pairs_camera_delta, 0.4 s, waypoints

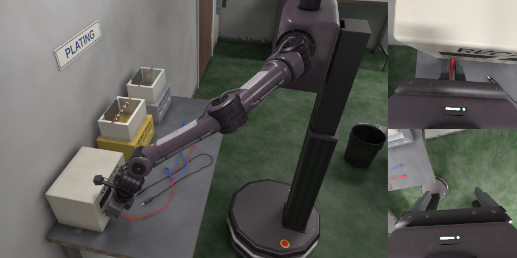R 139 -613 1541, 1 78 62, 32 -59 74, 110. L -284 285 1045, -45 63 63, 22 -61 76, 12. Base. Camera 925, -1 -78 -62

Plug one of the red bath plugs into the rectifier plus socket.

R: position x=-1 y=+0 z=+0 | L: position x=-9 y=-4 z=-1 rotation rx=-0.3 ry=-1.1 rz=+0.3 grip=-12 | base forward=+0 left=+0 turn_left=+0.0
